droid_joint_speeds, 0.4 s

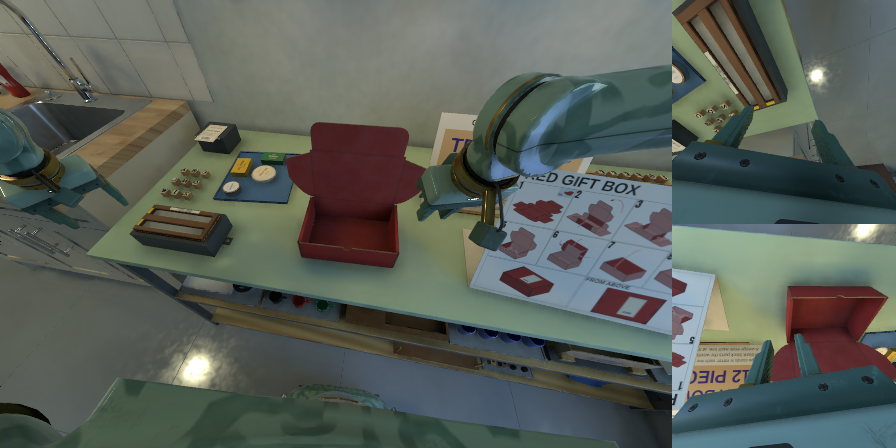R joints 130 40 -115 129 110 -80 99, 431 -140 239, 32 6 -95, -21 98 -1, 30. L joints 124 91 -117 105 107 -98 95, 419 548 181, 18 18 -97, -76 65 -2, 82. Torso joints 311. Base. Head 6 52. Camera 151 7 540, 62 6 -78, 10 -100 0

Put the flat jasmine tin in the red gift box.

[0.00, 0.01, 0.00, 0.00, 0.00, 0.00, -0.01, 0.72, 0.00, 0.00, 0.00, 0.01, 0.00, -0.01, 0.01, 0.26, 0.000, 0.067, 0.046, -0.275, 0.00, 0.00]
